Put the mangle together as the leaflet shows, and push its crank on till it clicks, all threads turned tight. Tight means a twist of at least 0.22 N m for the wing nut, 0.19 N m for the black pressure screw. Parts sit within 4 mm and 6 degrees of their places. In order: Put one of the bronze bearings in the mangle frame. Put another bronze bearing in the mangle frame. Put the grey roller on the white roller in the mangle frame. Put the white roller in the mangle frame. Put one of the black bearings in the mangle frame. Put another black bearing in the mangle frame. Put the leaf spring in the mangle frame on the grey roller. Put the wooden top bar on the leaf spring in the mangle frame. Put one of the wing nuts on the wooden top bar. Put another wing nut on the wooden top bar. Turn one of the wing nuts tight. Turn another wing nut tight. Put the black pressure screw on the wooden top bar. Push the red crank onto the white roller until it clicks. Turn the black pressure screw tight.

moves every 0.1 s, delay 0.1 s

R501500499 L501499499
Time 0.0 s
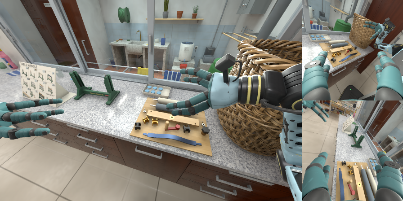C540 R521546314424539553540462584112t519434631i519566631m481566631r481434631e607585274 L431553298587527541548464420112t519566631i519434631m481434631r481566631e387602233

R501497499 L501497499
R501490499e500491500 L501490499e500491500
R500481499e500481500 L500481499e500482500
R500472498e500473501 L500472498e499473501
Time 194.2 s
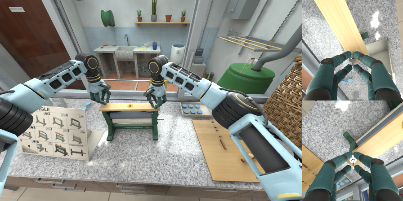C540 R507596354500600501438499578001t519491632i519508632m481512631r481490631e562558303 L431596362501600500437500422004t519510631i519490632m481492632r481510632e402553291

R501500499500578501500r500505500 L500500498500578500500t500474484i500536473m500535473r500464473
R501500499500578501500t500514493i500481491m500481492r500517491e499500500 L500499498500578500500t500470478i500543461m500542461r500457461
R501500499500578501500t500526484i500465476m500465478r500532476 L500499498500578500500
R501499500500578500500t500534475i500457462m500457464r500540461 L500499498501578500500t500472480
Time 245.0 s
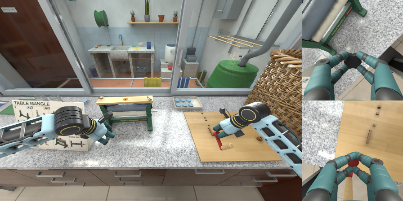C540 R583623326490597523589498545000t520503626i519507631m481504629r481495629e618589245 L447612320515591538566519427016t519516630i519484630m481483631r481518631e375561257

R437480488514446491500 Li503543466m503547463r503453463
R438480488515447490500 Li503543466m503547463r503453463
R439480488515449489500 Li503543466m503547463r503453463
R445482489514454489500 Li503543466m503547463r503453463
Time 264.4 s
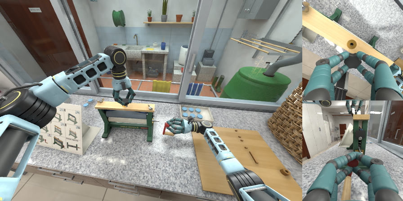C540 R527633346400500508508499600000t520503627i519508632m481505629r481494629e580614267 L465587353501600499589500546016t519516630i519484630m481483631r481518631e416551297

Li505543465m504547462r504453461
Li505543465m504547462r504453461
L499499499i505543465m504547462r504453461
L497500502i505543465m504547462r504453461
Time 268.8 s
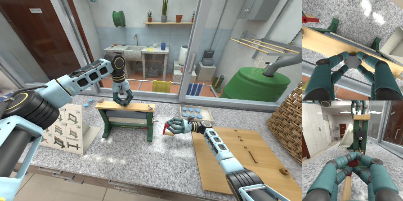C540 R527633347400500508508498600000t520503627i519508632m481505629r481494629e580614268 L461594360501600500400501491016t519516630i519484630m481483631r481518630e417553299

L500502501501575499500i505543465m505547462r504453461
L500502501500574499500i505543465m505547462r504453461e502499500
L500502501500574499500i505543465m505547463r504453461
L501502500500574500500i505543465m505547462r504453461
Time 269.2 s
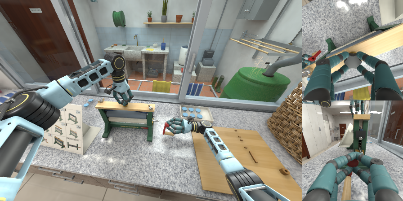C540 R527633347400500509509499600000t520503627i519509632m481505629r481494629e580614268 L461594360501600499426501568016t519516630i519484630m481483631r481518630e417553299

L501502500501575500500i505543465m505547462r504453461
L501501500501575500500i505543465m505547462r504453461
L501502500500572499500t499479491i502534478m503537477r502462476e502499500
Re500499502 L501502499500561500500t500494498i502511496m502512496r502488496
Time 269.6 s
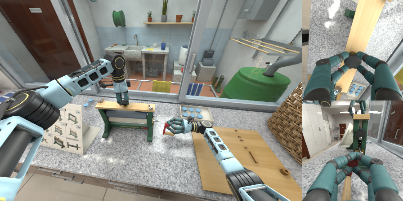C540 R527633346400500509509499600000t520503627i519508632m481505629r481494629e580614267 L461594359501600499510501599016t519516630i519484630m481483631r481518630e417553298

L501502499500548500500t500501500i500499500m500499500r500501500
L501502499500530500500t499504500i500497500m500497500r500503500
Lt499506500i500496500m500495500r500505500
Lt499511500i500491500m500491500r500510500
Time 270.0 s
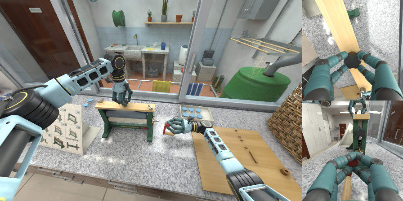C540 R527633346400500509509499600000t520503627i519508632m481505629r481494629e580614267 L461595359500600499550501587025t519520630i519479631m481479631r481522631e417552298

Li500491500m500490499
L500499498t500505501i500492500m500494500r500505500
Li500497500m500498500r500501500
Li500500501
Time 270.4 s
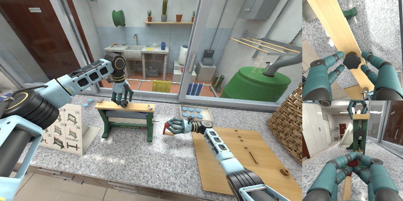C540 R527633346400500509509499600000t520503627i519508632m481505629r481494629e580614267 L461595359500600499551501586041t518528631i519471631m481471631r481529631e417552298

Li500501500m500501500
hold
Li500501500
L499500498
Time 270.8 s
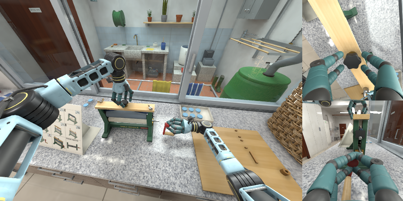C540 R527633346400500509509499600000t520503627i519508632m481505629r481494629e580614267 L461595359500600499551501586040t519528631i519472631m481471631r481529631e417552298

hold
hold
hold
L499500498500489500500
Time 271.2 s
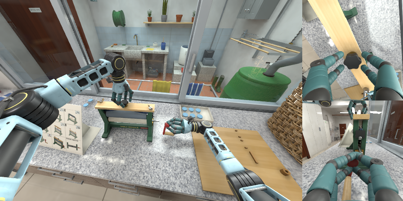C540 R527633346400500509509499600000t520503627i519508632m481505629r481494629e580614267 L461595359500600499551501586040t519528631i519472631m481471631r481529631e416552298

L498500499500476500500
Rm500481489 L498500499500457500500
L498500499500441500500
L499499498500431500500
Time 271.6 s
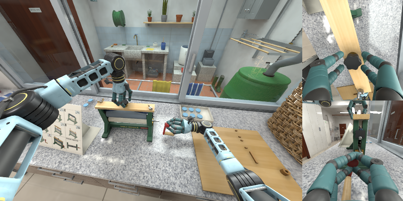C540 R527633346400500509509499600000t520503627i519508632m481505629r481494629e580614267 L461595359501600499514501599040t519528631i519472631m481471631r481528631e416553298

L500499498500426500500
L500499498500424500500e502498502
Re499499503 L500500498499424500500
L499500499499423500500
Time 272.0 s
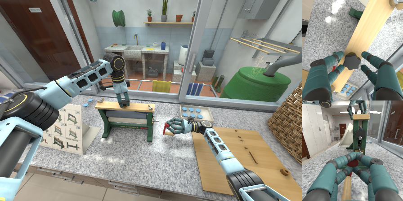C540 R527634346400500509509499600000t520503627i519508632m481505629r481494629e580614267 L461595359501600500445501583040t519528631i519472631m481471631r481528631e416553297

L499500498499423500500
L500499499499423501500e504499501
L500499498499424500500
L500499498499424500500
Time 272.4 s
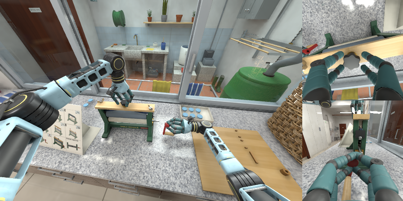C540 R527633346400500509509499600000t520503627i519509632m481505629r481494629e580614267 L461595359501600500401501512040t519528631i519472631m481472631r481528631e416553298

L499500498499424500500
L499500498499423500500e503499502
L500500499499423500500
L500499499500423500500
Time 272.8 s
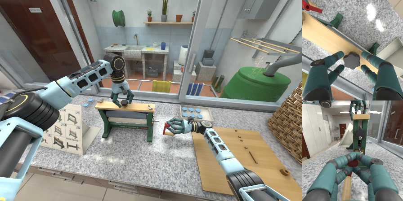C540 R527633346400500509509499600000t520503627i519508632m481505629r481494629e580614267 L461595359501600499426500433040t519528631i519472631m481472631r481528631e416553298

L500499498500424501500
L499499498499424501500e503500501
L499499498499424500500
L499499499500423500500
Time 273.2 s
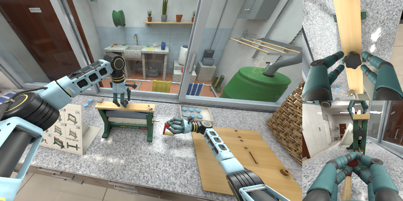C540 R527633346400500509509499600000t520503627i519509632m481505629r481494629e580614267 L461595359501600499503499400040t519528631i519472631m481472631r481528631e416554298

L500500498500423500500e501499501
Re498499503 L500500498500424500500
L500500498499424500500
L499499498499427500500
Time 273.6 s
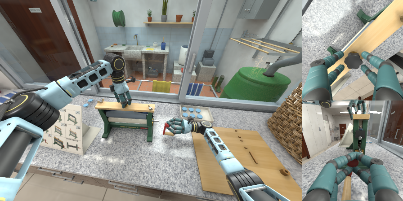C540 R527634346400500508508499600000t520503627i519508632m481505629r481494629e580614267 L461596359501600500577499437040t519528631i519472631m481472631r481528631e416554298

L500499498499433501500t500493500i500506500m500506500r500494500
L500499499500450501500t500487500i500512500m500512500r500488500e503497501
L500499499500468501500t500487500i500512500m500512500
Lt500494500i500507500m500510500r500490500
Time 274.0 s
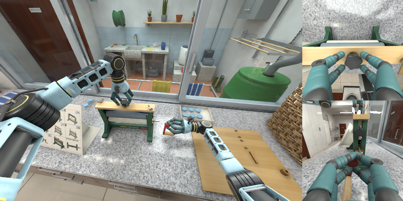C540 R527634346400500509509499600000t520503627i519508632m481505629r481494629e580614267 L461595359501600499600499501026t519520632i519479631m481478631r481523631e416554298

Lt500501499i500501500m500502500r500502500
L498500498t500486494i500519492m500518493r500481493
Lt500474487i500535481m500534481r500466481
Li500533482m500532482
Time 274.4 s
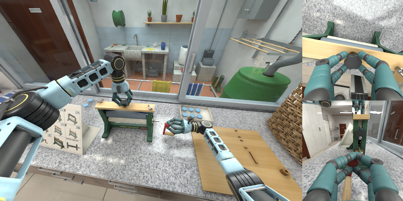C540 R527634346400500509509499600000t520503627i519508632m481505629r481494629e580614267 L461595359501600499600499510019t519518631i519483631m481483631r481520631e416553298

Lt500473487i500535479m500535479r500462478
L498499498500503500500t499472485i500539474m500538475r500459474
L498499498500508499500t499469482i500542469m500542470r500456469
L498499498501525499500i500542470r500456470
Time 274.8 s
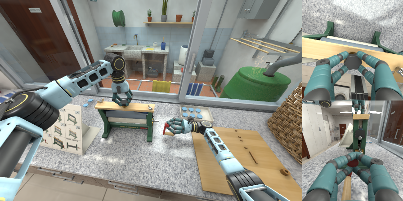C540 R527634346400500509509499600000t520503627i519508632m481505629r481494629e579614267 L461595359501600499600500508017t519516630i519483631m481483630r481519631e416553297

L498499498501543499500t499470483
L498499498501560500500
L498499498501570500500
L498499498501575499500e502499501
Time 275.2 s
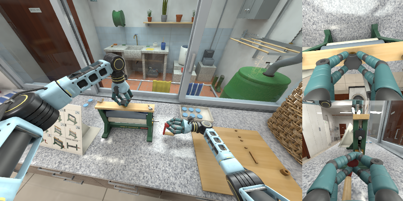C540 R527634346400500509509499600000t520503627i519509632m481505629r481494629e579614266 L461596359501600499588499453017t519516630i519483630m481483630r481519631e416554297

L498499498501577499500
L498499498501577499500
L497499498501577499500
L497499498501577499500e502498501
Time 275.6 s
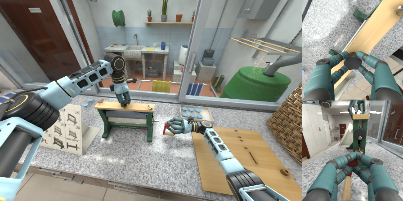C540 R527633346400500509509499600000t520503627i519508632m481505629r481494629e579614266 L461595359501600500523499403017t519516630i519483630m481483630r481519631e415554297

Re499499503 L497499498501577499500
L497499498501577499500
L497499499501578499500
L497499499501578499500
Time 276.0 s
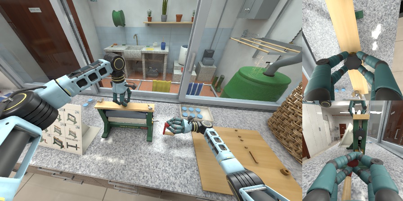C540 R527633346400500509509499600000t520503627i519508632m481505629r481494629e579614267 L461595359501600500450500413017t519516630i519483630m481483630r481519631e415553297

L497499499501578500500
L497499499500577500500
L497499500500577500500e503499500
L497499500500577499500
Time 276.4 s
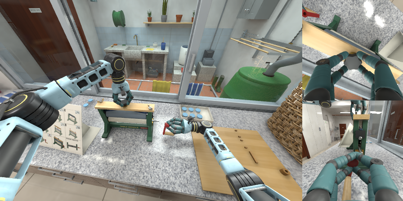C540 R527633346400500508508499600000t520503627i519508632m481505629r481494629e579614267 L461595359501600500400501492017t519516630i519483630m481483630r481519631e416554298

L497499500501577499500
L497499500501577499500
L497499500501577500500e502498501
L498499500501578500500i501543469r501456469
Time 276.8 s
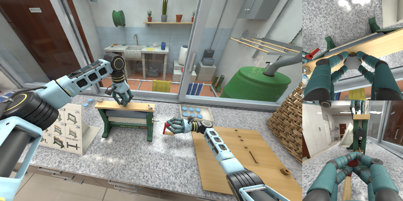C540 R527633346400500509509499600000t520503627i519509632m481505629r481494629e580614267 L461595359501600500422501562017t519516630i519483631m481483630r481519631e415553298

L498499500501578500500
L498499500501578500500i501543469m501542469r501456469
L498499500501575500500t499477489i501535479m501534479r501464479e502499501
L498499499501565500500t500492497i500513495m500513495r500486495
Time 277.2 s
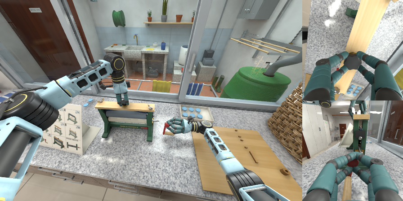C540 R527633346400500509509499600000t520503627i519509632m481505629r481494629e580614267 L461595359501600500497500600017t519516630i519483630m481483630r481519631e416553298

L498499499501552500500t500501500i500499500m500499500r500501500
L498499499500533500500t500503500i500497500m500497500r500503500
Lt500505500i500496500m500496500r500505500
Lt499510500i500491500m500491500r500509500
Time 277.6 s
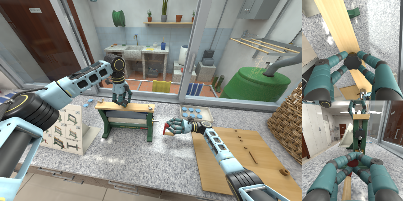C540 R527634346400500508508499600000t520503627i519509632m481505629r481494629e579614267 L461596359501600499549500587022t520518630i519480631m481480631r481522631e416554298

Lt499510501i500491500m500490500r500509500
Lt499506501i500494500m500493500r500505500
Lm500497500r500501500
Lr500498500
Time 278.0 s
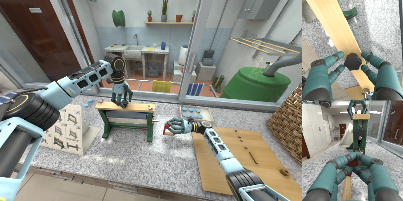C540 R527634346400500509509499600000t520503627i519508632m481505629r481494629e580614267 L461596359501600499552500586040t519528631i519472631m481471631r481530631e416554298

Lm500501500
L500499498500494500500r500499500
L500499499500484500500
L500499499500467500500
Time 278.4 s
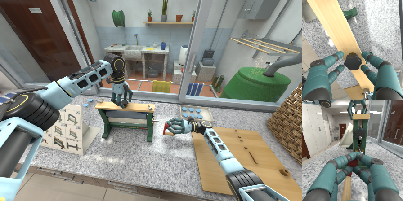C540 R527634346400500509509499600000t520503627i519508632m481505629r481494629e580614267 L461596359501600499546500589040t518528631i519472631m481472631r481528631e416554298

L500500499500449500500e502498500
Re500501502 L500500498500435500500
L500499498500428500500
L500498498499425500500
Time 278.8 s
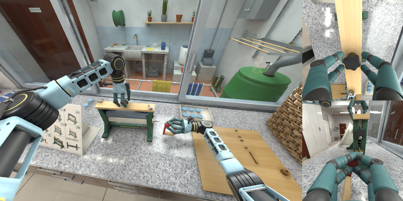C540 R527633346400500509509499600000t520503627i519508632m481505629r481494629e580614266 L461595359501600500495500600040t518528631i519472631m481472631r481528631e416552297

L500499498499424500500
L500500499499423500500
L499500499499423501500
L499500498499423501500
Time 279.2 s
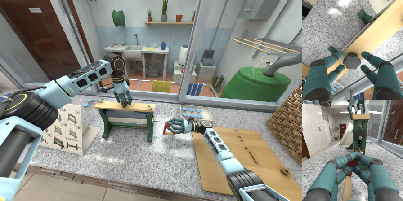C540 R527633346400500509509499600000t520503627i519508632m481505629r481494629e580614267 L461595359501600500421501562040t518528631i519472631m481472631r481528631e416553298

L499499498499423500500e502499501
L500499498499423500500
L500499498499423500500
L500500498499423500500
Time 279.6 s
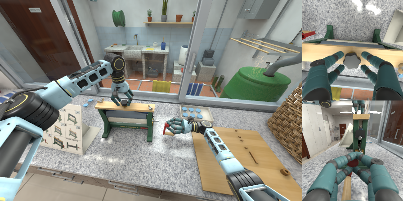C540 R527634346400500509509499600000t520503627i519510633m481505629r481494629e580614267 L461596359501600500402501480040t518528631i519472631m481472631r481528631e416554298

L500500498500423500500e502499502
L499499499500423500500
L499499499500423500500
L499499498499423500500
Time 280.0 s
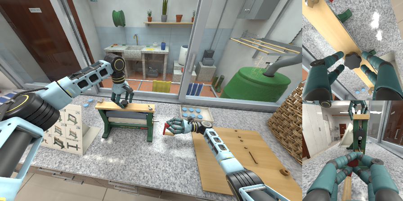C540 R527634346400500508508499600000t520503627i519510633m481505629r481494629e580614267 L461596359501600500452500412040t518528631i519472631m481472631r481528631e416554298

L499500498499423500500e503499502
L500500498499423501500
L500499499500423501500
L500499498500423500500
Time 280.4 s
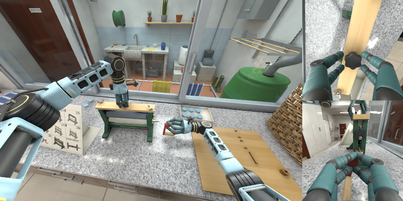C540 R527634346400500509509499600000t520503627i519510633m481505629r481494629e580614267 L461596359501600499545499411040t518528631i519472631m481472631r481528631e416554298

L500499498500424500500
L499499498499425500500e502500500
Re500502502 L499499498499428500500
L499499499500440500500t500488500i500512500m500512500r500488500
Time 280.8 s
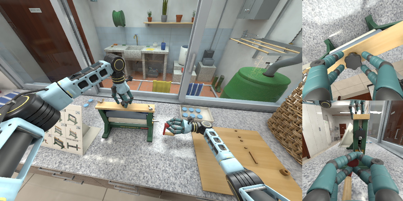C540 R527633346400500509509499600000t520503627i519510633m481505629r481494629e580614267 L461595359501600499594499465040t518528631i519472631m481472631r481528631e416554298

R500498499500500501500 L500499498500458500500
L500500498500476501500t500488500i500512500m500512500r500488500
Lt500499500i500505500m500505500r500501500
Lt500492497i500510497m500510497r500490497
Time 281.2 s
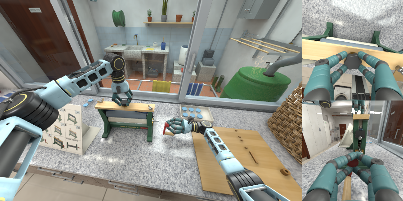C540 R527633346400499509509499600000t520503627i519510633m481505629r481494629e580614267 L461595359501600500599499511022t519519632i519481632m481480632r481520632e416553298

Lt500480490i500528486m500528486r500472486
Lt500470483i500540474m500540474r500458474
Lt500471484r500459474
L499499498500502499500t500471484i500540472m500540472r500458472
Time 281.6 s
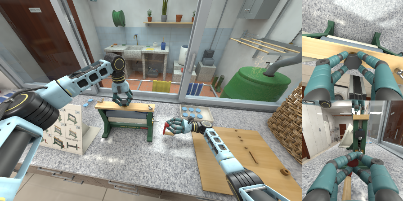C540 R527633346400499509509499600000t520503627i519510633m481505629r481494629e580614267 L461596359500600500599500513017t519516630i519483631m481483631r481519631e416553298

R499499498 L498499498500505499500t499470483i500542470m500542470r500456470
L498499499500516499500i500543469m500543469r500456469
L499499499501534500500t499470482r500455468
L499499498501552500500m500542469
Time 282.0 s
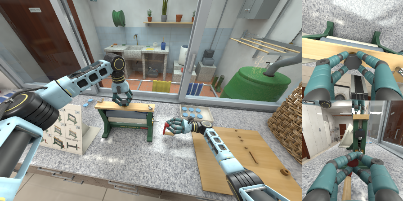C540 R527633346400499509509499600000t520503627i519510633m481505629r481494629e579614267 L461596359501600499600499497017t519516630i519483631m481483630r481519631e416553298

L499499498501566499500
L498499498501573499500
L498499498501576499500i500543467m500543468r500455467e501497501
L498499498501577499500
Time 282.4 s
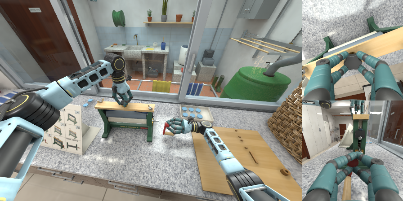C540 R527633346400499509509499600000t520503627i519510633m481505629r481494629e579614266 L461596359501600499577499437017t520516630i519483631m481484630r481519631e416554297

L498499498501577499500
L498499499501577499500
L498499499501577499500
L498499499501577499500
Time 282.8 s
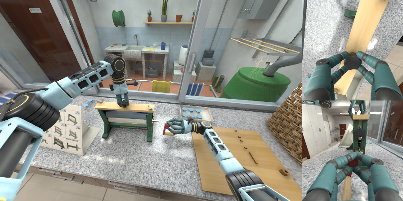C540 R527634346400499508509499600000t520503627i519510633m481505629r481494629e579614267 L461597359501600500502500400017t520516630i519483631m481484630r481519631e416555298

L498499499501577499500e502497501
L497499499500577499500
L497499499500577499500
L497499499500577499500
